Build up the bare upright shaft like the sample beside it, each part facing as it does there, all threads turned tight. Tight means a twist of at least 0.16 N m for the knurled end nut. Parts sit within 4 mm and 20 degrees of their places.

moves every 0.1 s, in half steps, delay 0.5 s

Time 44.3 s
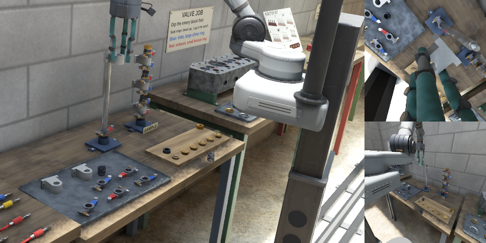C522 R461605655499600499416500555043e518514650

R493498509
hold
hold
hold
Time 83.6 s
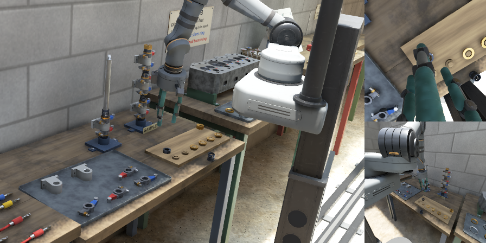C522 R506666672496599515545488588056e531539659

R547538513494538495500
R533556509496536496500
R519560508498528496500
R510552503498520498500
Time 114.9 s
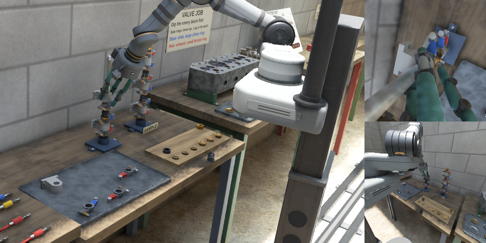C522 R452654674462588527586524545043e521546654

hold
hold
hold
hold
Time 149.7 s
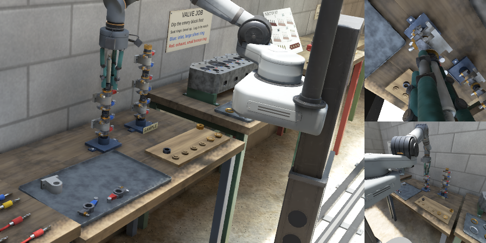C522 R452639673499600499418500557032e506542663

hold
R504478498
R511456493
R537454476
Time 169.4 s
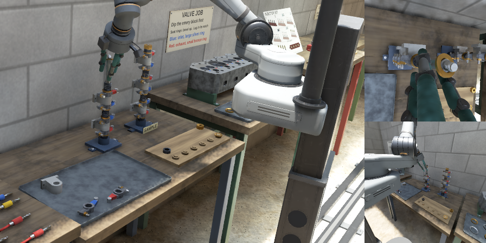C522 R450629672480587546477450584038e512528643

hold
hold
R500500502500500500522
hold
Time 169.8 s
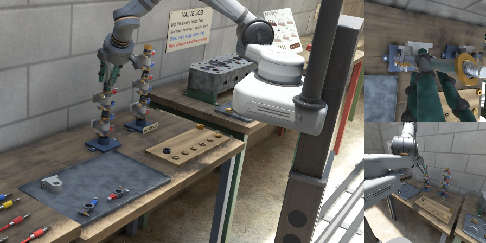C522 R450637671480587546477450584038e509534642

hold
hold
hold
hold
R500498500498500500500
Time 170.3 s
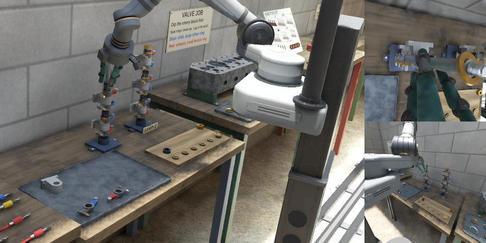C522 R450637671480587546477450584039e509534642

R500488500492498495500
R500478502485496490500
R500468504479494488500
R499464506475492487500
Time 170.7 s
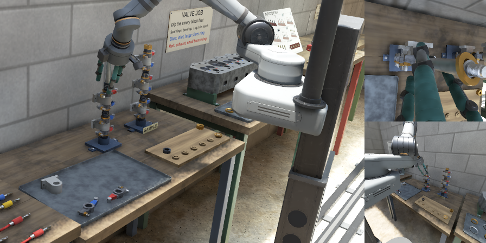C522 R450637672480587546477450584060e509534643

R498462504473492487500
R498462504475492487500
R498466504475492487500
R497468506475492487500
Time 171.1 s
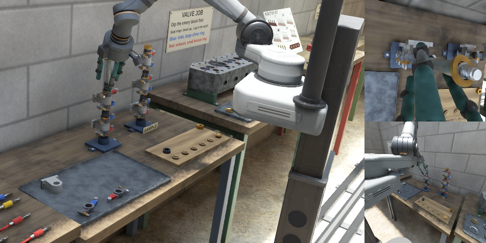C522 R450634672483591539473458587060e509530646

R499470508477492488500
R499472508479492490500
R497476508481492490500
R497478510481492490500
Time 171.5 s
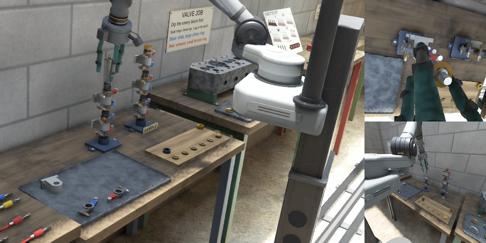C522 R450627672490597522466476591060e510527651

R497482508483494490500
R499486508487496493500
R500492502492498495500
hold
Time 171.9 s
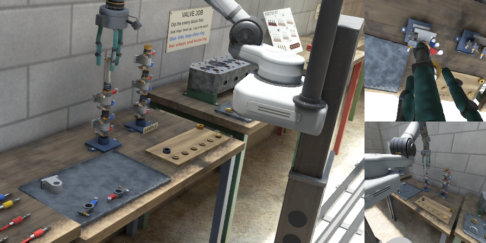C522 R450620674498600503460496591060e507529658

R500500500
hold
R500500500500500500468
R500502500
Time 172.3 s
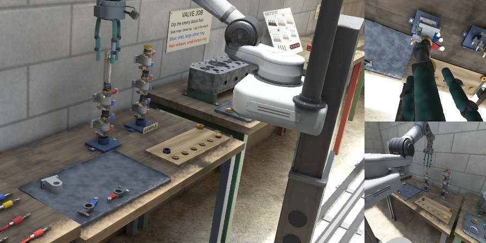C522 R449615675505599490456512589060e500536663

hold
R500502500
hold
hold
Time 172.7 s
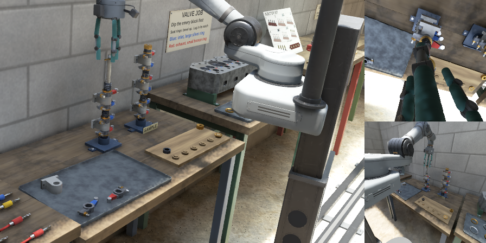C522 R449615675505599489456512589060e500537663

hold
R500500500506500503500
R500500498512500505496
R502500498515500508500
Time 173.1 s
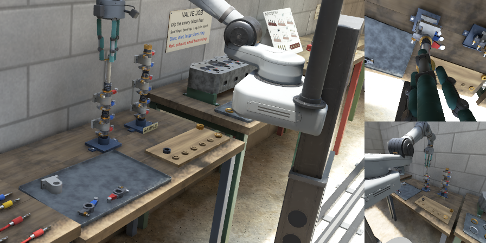C522 R449615675505599489456512589033e500537663

R502500498515500508500
R502500498515500508500
R502500498513500507500
R502500496515500508500
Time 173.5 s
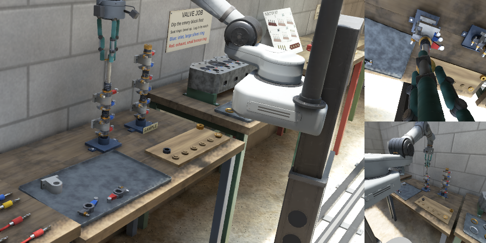C522 R449615675503600494455507589032e502534661

R502500496515500508500
R502500496514500505500
R502498496514500505500
R502500496513500507500
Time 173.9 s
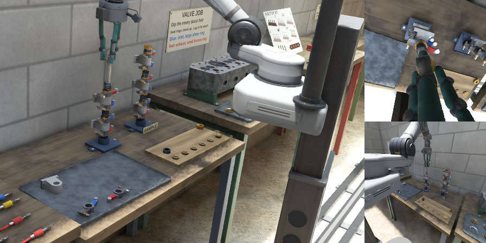C522 R449615675496600506455493589032e508527657

R503504494511500507500
R502512496
R500518496
R500514496
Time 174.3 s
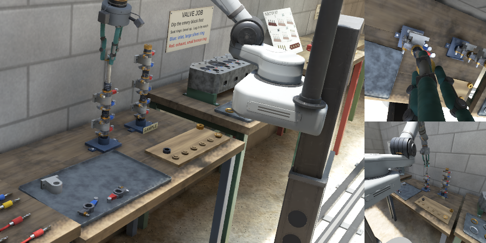C522 R450616675491598517456481588031e511524654

hold
hold
R502508496504500502500
R500518496510500505500
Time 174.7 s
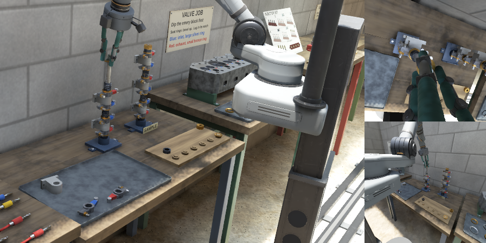C522 R450617674486596524457473586031e514522651

R500530496510500505500e501514494
R500542498506500505500
R500556498
R500564498
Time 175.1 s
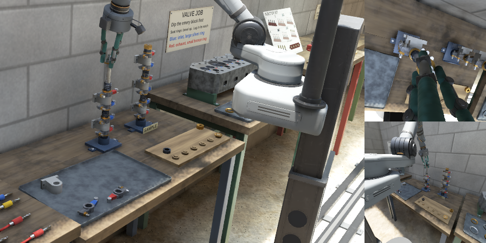C522 R450618674487596524457473586031e513523651

R500552498
R500532498
R500514498
hold
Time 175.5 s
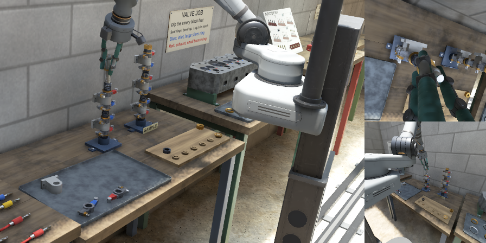C522 R450626674483594531458465584031e513525650

hold
hold
R500498498500500500519
hold
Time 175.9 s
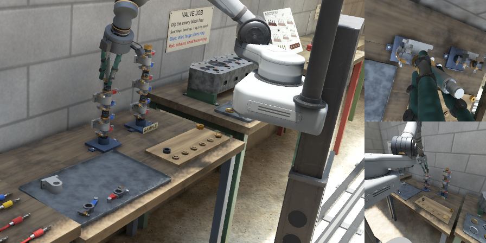C522 R450634674482594530459465584031e510530650

hold
hold
hold
hold
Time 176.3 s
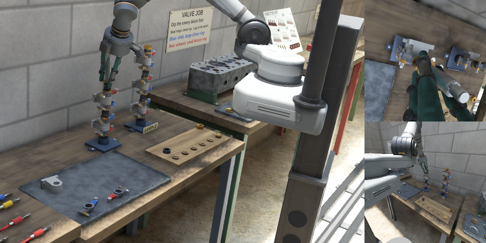C522 R450636674483594530458465584031e509530650

hold
hold
R505476490
R515456475500500500504
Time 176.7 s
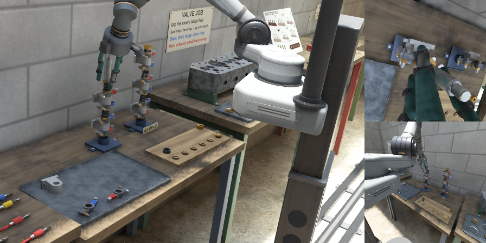C522 R450636674483594530458465584051e509530650

R528458447
R534472423
R525496412496502498500
R515518409492506497500
R505534408490508497500
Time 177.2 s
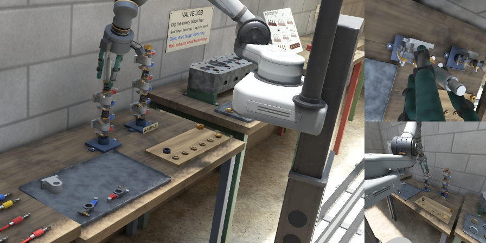C522 R450632673483594530459465584051e510529650

R502542404490508497500
R502544400488508497500
R502544400488508497500
R500542401490508497500
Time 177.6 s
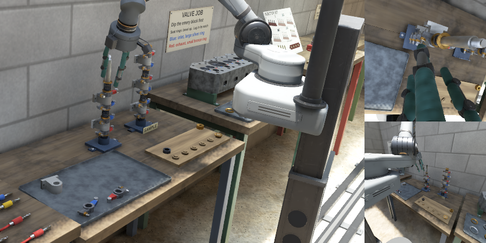C522 R456628656483594529459467585055e516523642

R500542400490508497500
R501542398488508497500
R502542400488506497500
R502542402490506497500e483538448
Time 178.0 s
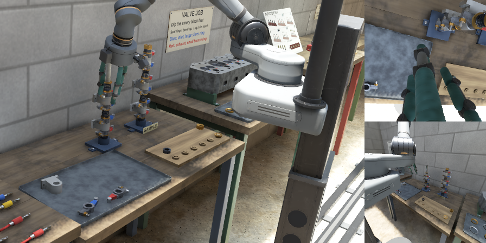C522 R457638632487597522465475590055e509528629

R500542401490508497500e483542448
R500542400490508497500
R502542400490506497500
R502544402490506497500
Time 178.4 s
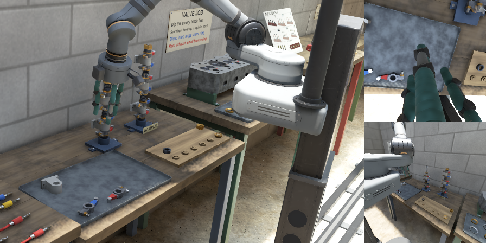C522 R457646613491598517470481593055e505533620

R500544403490508497500
R500546407490508497500
R501552416490506497500
R502572440492506497500
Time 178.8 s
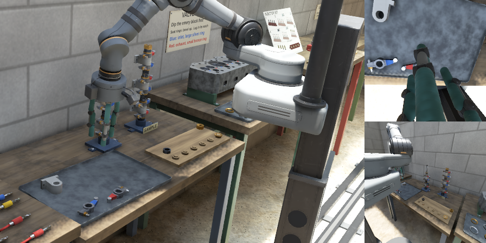C522 R458656591495599511475488596055e500542607

R500588464492506499500
R498580484494504499500
R498560496494502499500
R500532500
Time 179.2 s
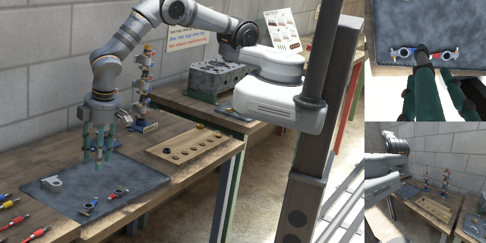C522 R458666570498600505480495598055e496552594

hold
R500500502500500502500
hold
hold
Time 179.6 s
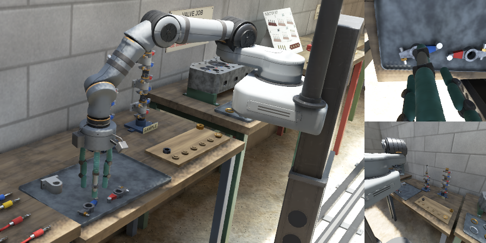C522 R458683563501600501484499599055e493567587

R498522500
R498544502
R498550500
R498542500
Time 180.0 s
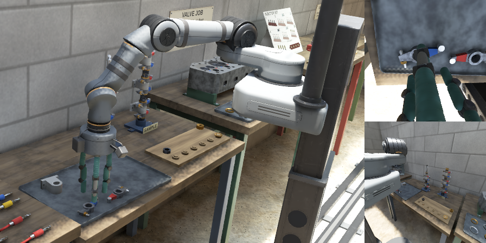C522 R458686563500600500484500599055e492570587

R500524500
hold
R500500500
hold
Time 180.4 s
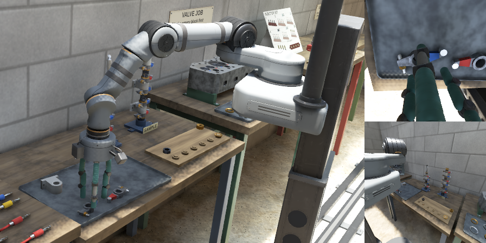C522 R458693563500600500484500599055e491576587

R500500500500500500480
hold
hold
hold
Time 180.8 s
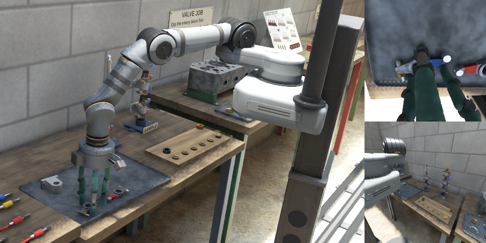C522 R458696563500600500484500599055e491579586

hold
hold
R500496500
R500474500
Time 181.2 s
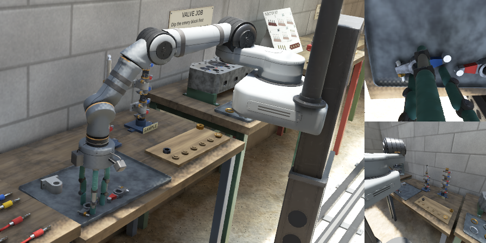C522 R458696563500600500484500599045e491579586

R500446504
R498428520e509440525
R500424540500502498500
R500426562500504498500
